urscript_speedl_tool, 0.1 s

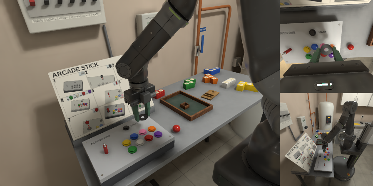R -25 376 537, 1 100 1, 81 -1 58, 41. Base. Camera 1305, -4 46 89, 100 9 0

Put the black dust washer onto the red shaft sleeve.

speedl(in_tool([-0.019, -0.232, -0.016, 0.01, -0.03, 0.08]), a=5)
rq_move(183)
set_base([0.000, 0.000, 0.00])
